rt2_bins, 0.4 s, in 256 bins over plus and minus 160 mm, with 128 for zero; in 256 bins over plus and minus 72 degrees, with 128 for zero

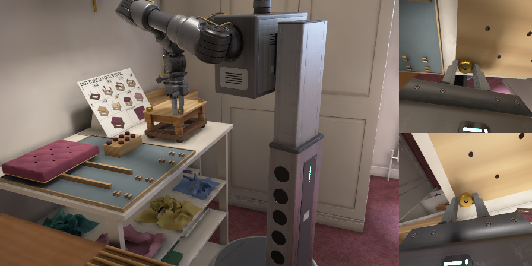R 614 -81 148, 0 0 -100, -18 98 0, 36. L 407 97 150, 0 0 -100, 13 -99 0, 36. Base. Camera -684 1167 575, 63 -70 -33, -75 -66 -3

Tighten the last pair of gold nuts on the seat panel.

0 128 128 128 128 128 138 171 128 128 128 128 128 138 172 128 128 128
